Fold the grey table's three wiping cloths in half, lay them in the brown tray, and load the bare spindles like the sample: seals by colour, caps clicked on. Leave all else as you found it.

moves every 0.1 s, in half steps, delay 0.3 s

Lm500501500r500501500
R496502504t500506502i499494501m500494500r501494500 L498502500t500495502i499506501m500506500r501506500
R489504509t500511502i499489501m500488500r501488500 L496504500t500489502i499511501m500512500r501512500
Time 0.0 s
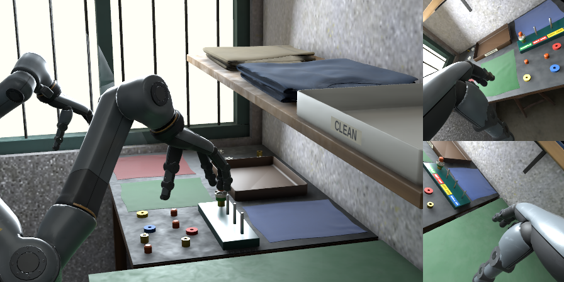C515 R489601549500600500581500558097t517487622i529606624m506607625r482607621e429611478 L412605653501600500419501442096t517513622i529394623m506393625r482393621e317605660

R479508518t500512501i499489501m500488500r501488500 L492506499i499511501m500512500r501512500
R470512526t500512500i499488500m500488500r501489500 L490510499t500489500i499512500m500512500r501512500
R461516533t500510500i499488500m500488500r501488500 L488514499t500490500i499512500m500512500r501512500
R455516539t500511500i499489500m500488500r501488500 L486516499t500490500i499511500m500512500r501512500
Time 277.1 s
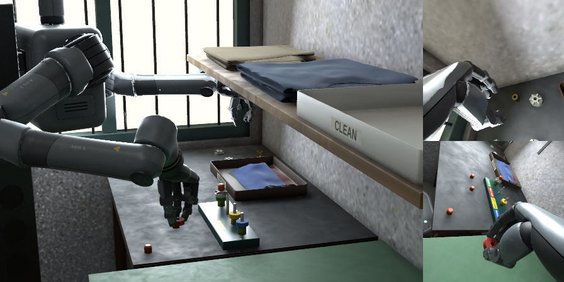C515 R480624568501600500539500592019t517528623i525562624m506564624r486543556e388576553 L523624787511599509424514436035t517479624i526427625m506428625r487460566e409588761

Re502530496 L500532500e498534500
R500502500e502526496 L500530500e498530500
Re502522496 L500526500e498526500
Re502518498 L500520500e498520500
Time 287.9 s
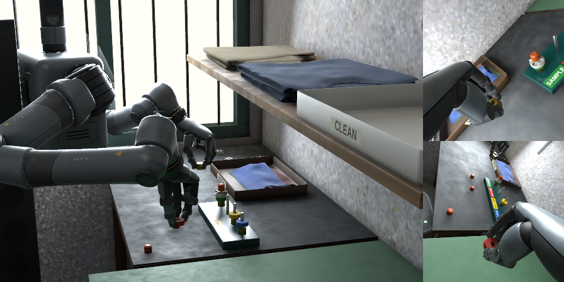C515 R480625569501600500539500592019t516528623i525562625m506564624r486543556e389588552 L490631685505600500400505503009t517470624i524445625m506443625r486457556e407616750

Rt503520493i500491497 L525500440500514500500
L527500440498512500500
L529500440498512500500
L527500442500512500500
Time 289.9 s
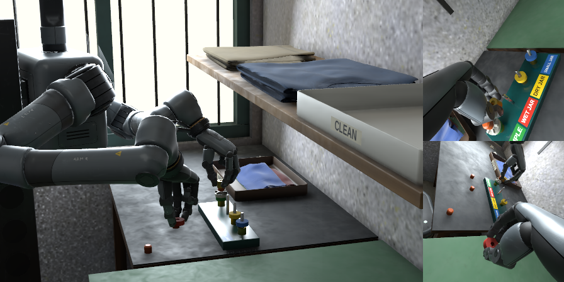C515 R480625569501600500539500592019t517528623i525562625m506564624r486543556e389588552 L505631646504600499405504531010t516470624i524445625m506443625r486457556e432610728

L511500485
L511500485
L509504491
L504508496500498498500
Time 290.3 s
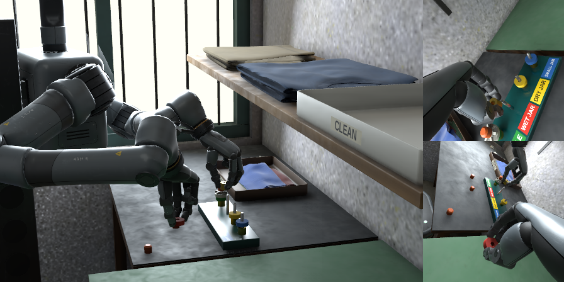C515 R480625569501600500539500592019t517528623i525562625m506564624r486543556e389588552 L507631644504600499405504531010t516470624i524445625m506443625r486457556e434609726

L502510498
L500508500500500500500
hold
hold
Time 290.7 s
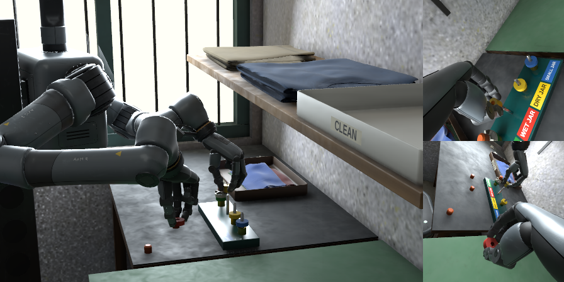C515 R480625569501600500539500592019t517528623i525562625m506564624r486543556e389588552 L509633642504600499405504530010t516470624i524445625m506443625r486457556e435609724

hold
L500500500
hold
L500504498
L500506498
L500508500
L500510500
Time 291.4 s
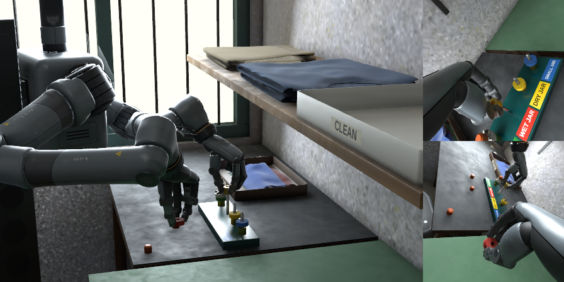C515 R480625569501600500539500592019t517528623i525562625m506564624r486543556e389588552 L509633642504600499405504531010t516470624i524445625m506443625r486457556e435609724

L500510500
L500510500
L498510500
L498512502
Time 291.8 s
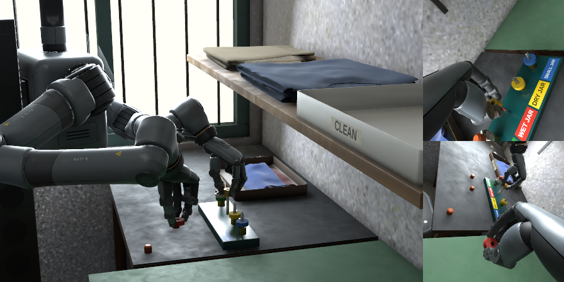C515 R480625569501600500539500592019t517528623i525562625m506564624r486543556e389588552 L509635642504600499405504531010t516470624i524445625m506443625r486457556e434610723

L500512502
L500510500
L500510500
L500510500
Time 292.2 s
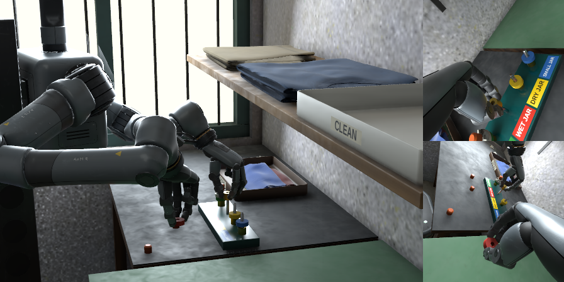C515 R480625569501600500539500592019t517528623i525562625m506564624r486543556e389588552 L509637642504600499405504531009t516470624i524445625m506443625r486457556e433611724

L500510500
L500510500
L500510500
L500510500
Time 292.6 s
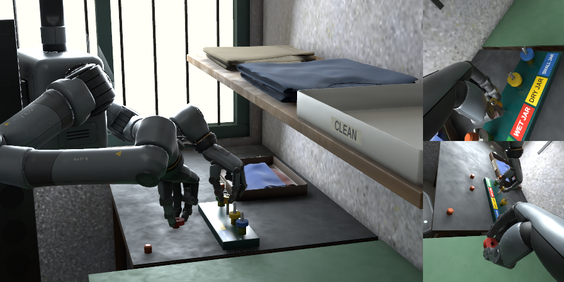C515 R480625569501600500539500592019t517528623i525562625m506564624r486543556e389588552 L509640642504600499405504531009t516470624i524445625m506443625r486457556e433612724

L500510502
L500510502
L500510500
L500510500
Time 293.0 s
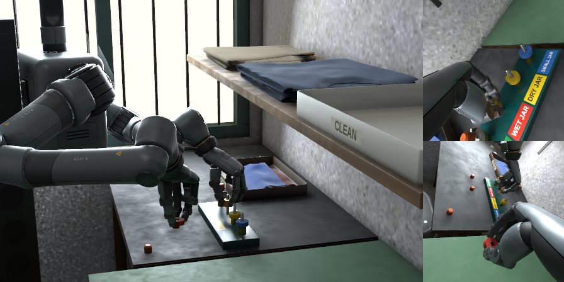C515 R480625569501600500539500592019t517528623i525562625m506564624r486543556e389588552 L509642642504600499405504531009t516470624i524445625m506443625r486457556e432612723

L498510500
L498510500
L500510500
L500510500
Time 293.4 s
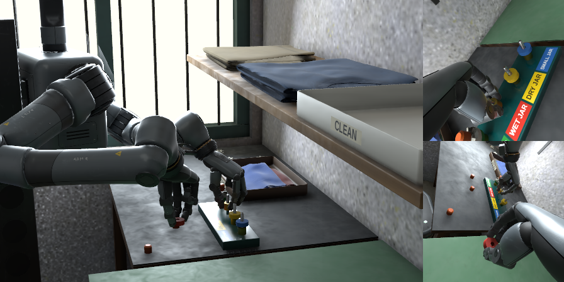C515 R480625569501600500539500592019t517528623i525562625m506564624r486543556e389588552 L509644642504600499405504531009t516470624i524445625m506443625r486457556e432613723

L500508500t503477492i499511496
Rt501518495m500489495
L500502500
hold
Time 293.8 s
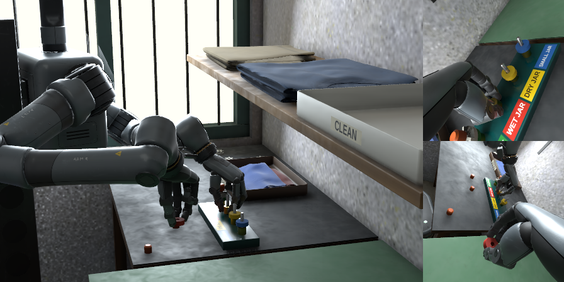C515 R480625569501600500539500592019t517528623i525562625m506564624r486543556e389588552 L509647642504600499405504531009t516470624i524445625m506443625r486457556e431614723

hold
hold
Lt501488497i500506498m500506497
Lt500501500i500501500m500501500
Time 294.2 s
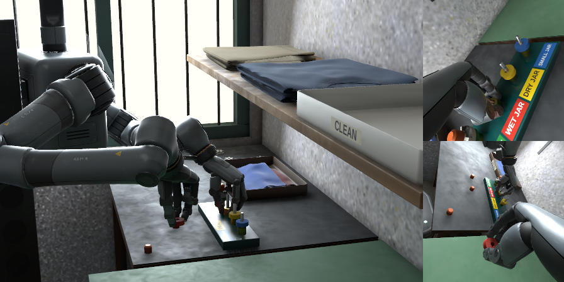C515 R480625569501600500539500592019t517528623i525562624m506564624r486543556e389588552 L509647642504600499405504531009t516469624i524444625m506443625r486457556e431614723

Li500499500m500499500
Lt500501500i500498500m500498500
Lt500501500i500497500m500498500
Lt500502500i500497500m500497500
Lt501507499i501488499m500490499r500502504
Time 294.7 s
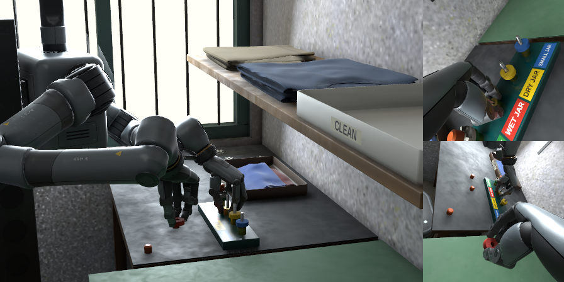C515 R480625569501600500539500592019t517528623i525562624m506564624r486543556e389588552 L509647642504600499405504531013t516472624i524443625m506442625r486457556e431614723

Lt501511499i501485499m500486499r500503506
Lt501508499r500502507
Lt500502500i501494500m500494500r500501506
Lr500500504
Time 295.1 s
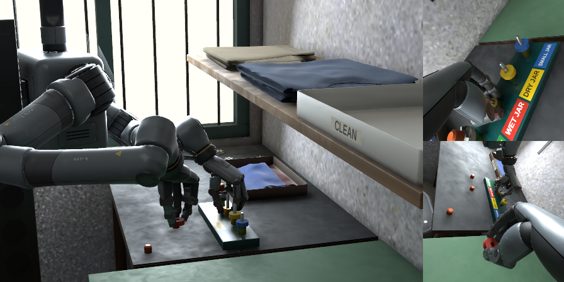C515 R480625569501600500539500592019t517528623i525562624m506564624r486543556e389588552 L509647642504600499405504531024t516476624i525436625m506435625r487458558e431614723

Lr500500503
hold
hold
hold
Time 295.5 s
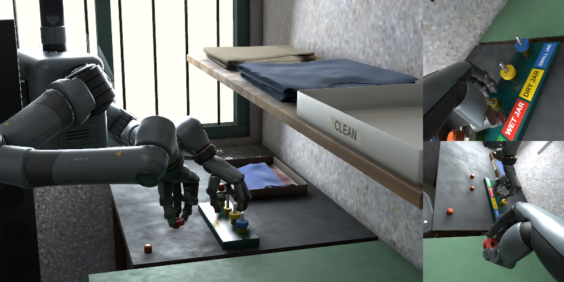C515 R480625569501600500539500592019t517528623i525562624m506564624r486543556e389588552 L509647642504600499405504531038t517481624i526426625m506426624r487460565e431614723

hold
Rt501520494m500491496
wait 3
L500494502
L500486502
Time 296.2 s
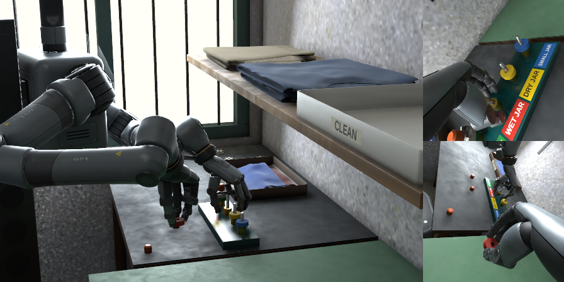C515 R480625569501600500539500592019t516528623i525562624m506564624r486543556e389588552 L509647642504600499405504531037t517480624i526426625m506426624r487460566e431614723

L500476500
L500468500
L500462500e514484503
L500458500
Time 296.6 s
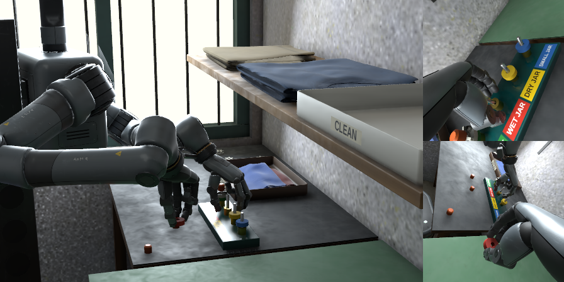C515 R480625569501600500539500592019t516528623i525562624m506564624r486543556e389588552 L509646642504600499405504531037t517480624i526426625m506426624r487460566e431613723

L500456500
L498456502
L491466509500498502500
L484478519
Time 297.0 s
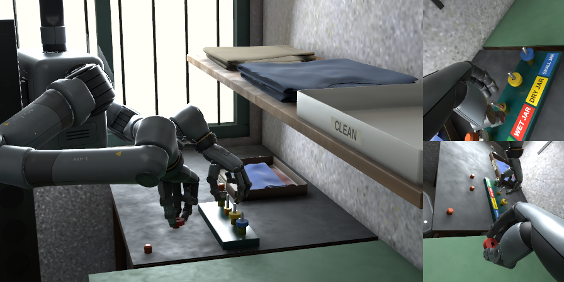C515 R480625569501600500539500592019t516528623i525562624m506564624r486543556e389588552 L509638642504600499405504531037t517480624i526426625m506426624r487460566e433611724

L480490529500496500500
L475496534500494500500
L473498536500494502500
L473496534502494502500
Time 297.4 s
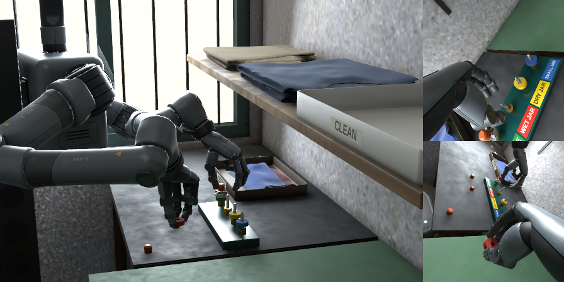C515 R480625568501600500539500592019t516528623i525562624m506564624r486543556e389588552 L507631645504600499405504530037t517480624i526426625m506426624r487460566e433610727

Rt503519494 L475498532502494500500
L480498529500494500500
L484500521
L489500513
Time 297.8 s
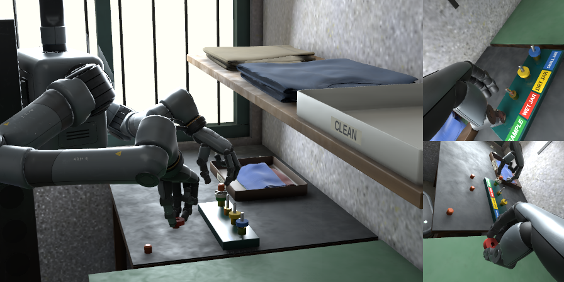C515 R480625569501600500539500592019t516528623i525562624m506564624r486543556e389588552 L501630652503600499403503525037t517480624i526426625m506426624r487460566e428612732

L495498508
hold
L500500500
L500500498500498500500
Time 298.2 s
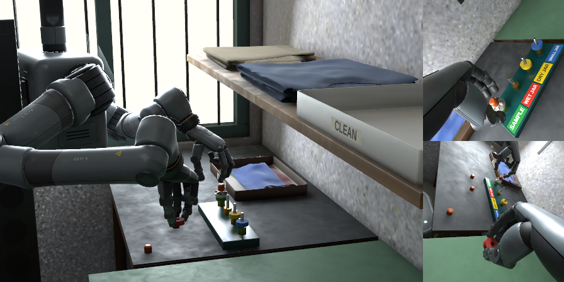C515 R480625569501600500539500592019t517528623i525562625m506564624r486543556e389588552 L498630656503600499403504523037t517480624i526426625m506426624r487460566e426613735

hold
L500500500
L500500502t500503500i500497500m500497500
L497500510t500509500i501492500m500492500
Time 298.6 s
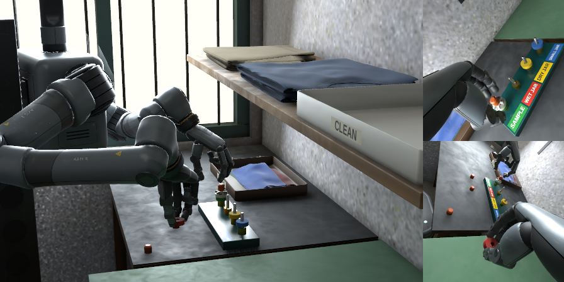C515 R480625569501600500539500592019t517528623i525562625m506564624r486543556e389588552 L498630656503600499403504522037t517480624i526426625m506426624r487460566e426613734

L494500520500496500500i501492500m500492500
L489500533500492500500e484500523
L487500543500490502500
L486502553502490502500
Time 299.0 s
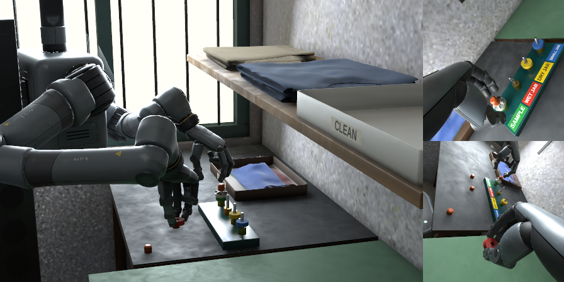C515 R480625568501600500539500592019t517528623i525562625m506564624r486543556e389588552 L498630658503600499402503522047t517485624i526422625m506421624r487460566e425614736

L485502559502488502500
L483502563500488502500
L483500563500488500500
L483502563502488500500
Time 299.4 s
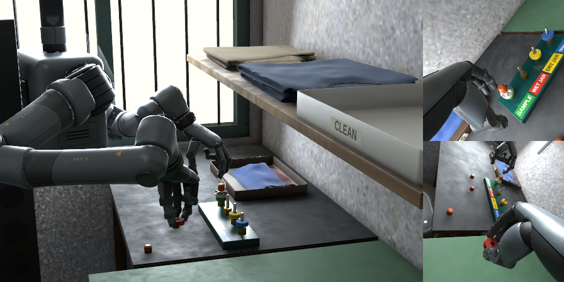C515 R480625569501600500539500592019t517528623i525562625m506564624r486543556e389588552 L495630668503600500401503515054t517489624i527418625m506418624r487460566e419614742

L483500563502486502500
L487502563500486502500
L495504562500488500500
L501504564502490500500
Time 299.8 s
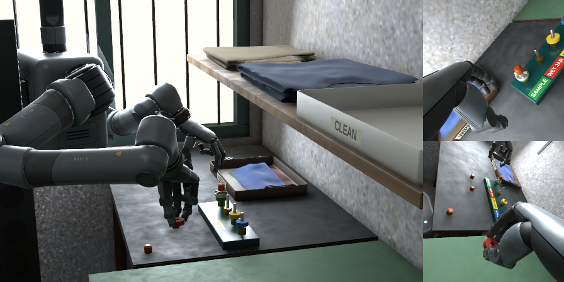C515 R480625569501600500539500592019t517528623i525562625m506564624r486543556e389588552 L492630680503600500400503506054t517489624i527418625m506418624r487460566e412615747

L505504565502490502500e472488526
L509506563500490502500e476486524
L509508563500490500500
L507506565500490500500
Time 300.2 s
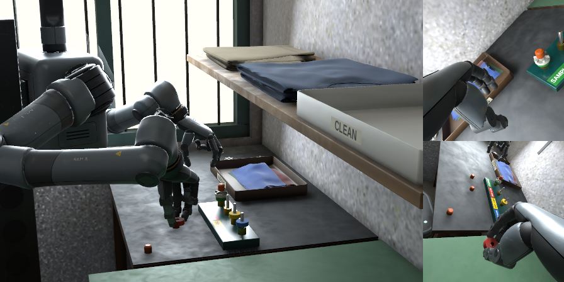C515 R480625569501600500539500592019t517528623i525562625m506564624r486543556e389588552 L490631693502600500400502497054t517489624i527418625m506418624r487460566e404615753

L507504565500490500500
L509506565500490500500
L509508563500490500500
L509506563500490500500
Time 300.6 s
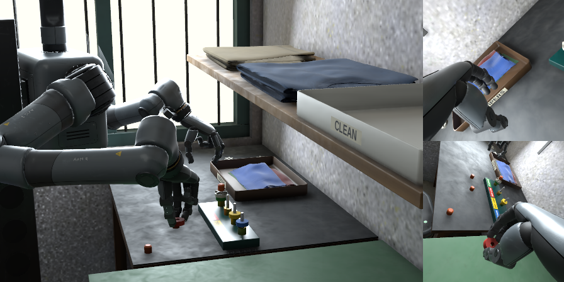C515 R480625569501600500539500592019t517528623i525562625m506564624r486543556e389588552 L492632707501600500401501490054t517489624i527418625m506418624r487460566e398613758

L509506565502490500500
L507506565502490500500
L507504565500490500500
L509506563500490500500
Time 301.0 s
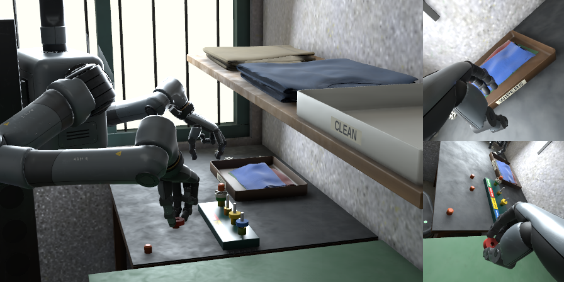C515 R480625569501600500539500592019t517528623i525562625m506564624r486543556e389588552 L494633721501600500402501482054t517489624i527418625m506418624r487460566e393611761

L509506563500490500500
L509506565500488500500
L509506563500490500500
L511506563500490500500e495486512
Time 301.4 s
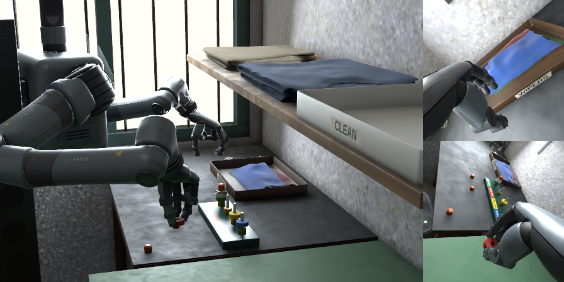C515 R480625569501600500539500592019t517528623i525562625m506564624r486543556e389588552 L496635737501600500403501474054t517489624i527418625m506418624r487460566e389609763

L513508561500490500500
L519510560502492500500
L526512558502494500500
L528514556500494498500
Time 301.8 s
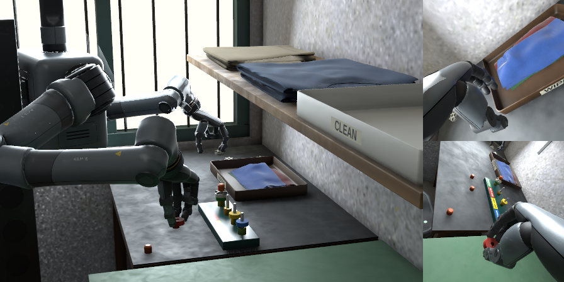C515 R480625569501600500539500592019t517528623i525562625m506564624r486543556e389588552 L498636749500600500405500468054t517489624i527418625m506418624r487460566e388607765

L530514554500494498500
L530516554500494500500
L528516554500494500500
L524522548502494500500
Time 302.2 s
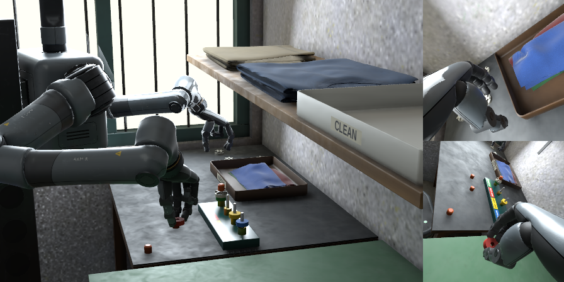C515 R480625569501600500539500592019t517528623i525562625m506564624r486543556e389588552 L503638762500600500407500463054t517489624i527418625m506418624r487460566e391605765

L519530540502496498500
L512538525
L505542512
L502536504
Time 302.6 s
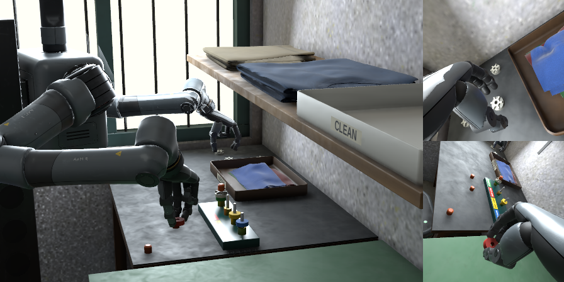C515 R480625569501600500539500592019t517528623i525562625m506564624r486543556e389588552 L509642773500600500409500459054t517489624i527418625m506418624r487460566e396604765

L502526502
L502514500
hold
hold
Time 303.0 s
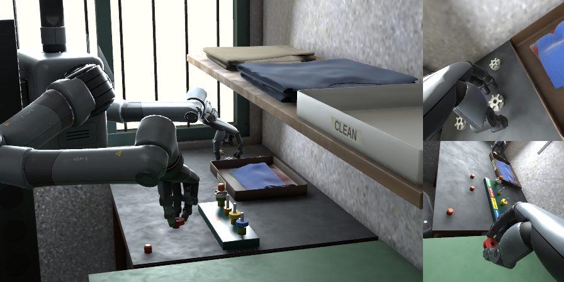C515 R480625569501600500539500592019t517528623i525562625m506564624r486543556e389588552 L511651777501600501409501458054t517489624i527418625m506418624r487460566e397607762

hold
hold
L500502504500498500500
Rt501519494i500491497m500491497
L500504502
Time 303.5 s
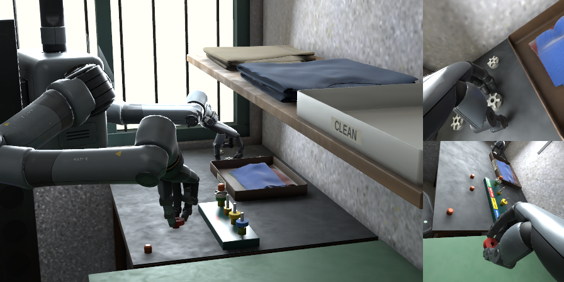C515 R480625569501600500539500592019t517528623i525562625m506564624r486543556e389588552 L511652777501600501409501458054t517489624i527418625m506418624r487460566e398607762

L500504500
L500506500
L500506500
L500500500
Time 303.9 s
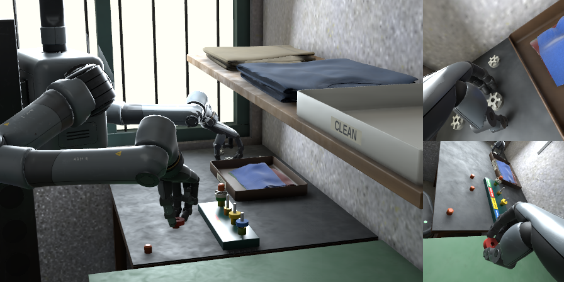C515 R480625569501600500539500592019t516528623i525562625m506565624r486543556e389588552 L511653777501600501410501457054t517489624i527418625m506418624r487460566e398607762

hold
hold
hold
hold
hold
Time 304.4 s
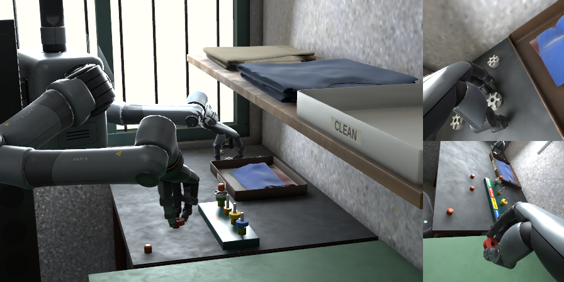C515 R480625569501600500539500592019t516528623i525562625m506565624r486543556e389588552 L511653777501600501410501457054t517489624i527418625m506418624r487460566e398607762

Lt500494500i500504500m500504500
Lt500493500i500505500m500505500
hold
Lt500495500i500505500m500505500
Lt500496500i500505500m500505500
L500500500498500500500t500496500i500505500m500505500
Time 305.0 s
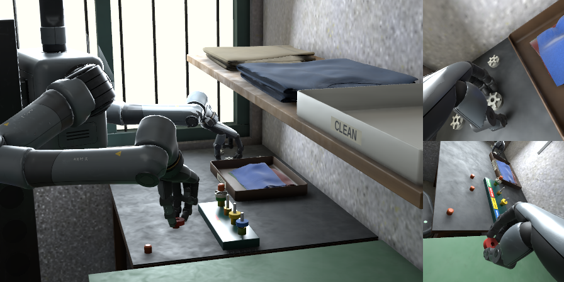C515 R480625569501600500539500592019t516528623i525562625m506565624r486543556e389588552 L511653777501600501410501457047t517485624i526422625m506422624r487460566e398607762

Lt500495500i500505500m500505500
L500502502500500500500t500495500i500505500m500505500
Lt500495500i500505500m500505500
Lt500494500i500505500m500505500
